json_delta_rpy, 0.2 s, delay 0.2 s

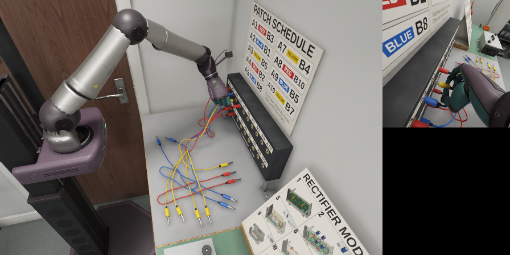R 678 137 194, 41 8 -91, 0 -100 -9, 1, tips 17 35 106, 18 58 108, 7 45 63, -11 43 56, -22 42 51. Base. Camera 346 -642 836, 15 71 -69, 98 -22 -1

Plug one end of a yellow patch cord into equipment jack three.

{"arm": {"position": {"x": 7.6, "y": 1.3, "z": 1.2}, "grip": 0.00, "index": {"index_x": 0.0, "index_y": -0.8, "index_z": -1.0}}}
